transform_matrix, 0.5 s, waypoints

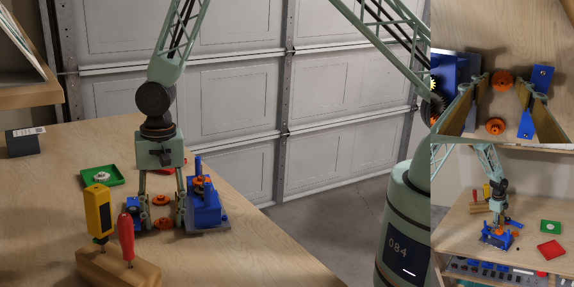R 624 -376 885, 0 0 -100, 96 -29 0, 66. Camera 932 542 1482, -42 -83 -37, -89 45 0
matrix: 0.287 0.958 0.002 0.624 0.958 -0.287 0.000 -0.376 0.001 0.002 -1.000 0.885; gripper: 0.066

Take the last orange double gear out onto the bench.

matrix: 0.287 0.958 0.002 0.615 0.958 -0.287 0.000 -0.379 0.001 0.002 -1.000 1.000
